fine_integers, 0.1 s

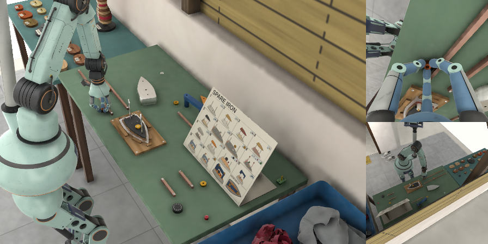R 273 188 19, 0 0 -100, 100 2 0, 11, tips 0 -12 146, 12 7 146, -12 7 146. Base. Camera -221 -1389 1246, 39 67 -63, 86 -51 0
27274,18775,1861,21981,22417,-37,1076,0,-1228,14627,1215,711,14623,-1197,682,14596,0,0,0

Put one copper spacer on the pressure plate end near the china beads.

27278,18777,2898,21981,22416,-33,0,0,-799,14412,579,392,14289,-632,382,14287,4,-6,0
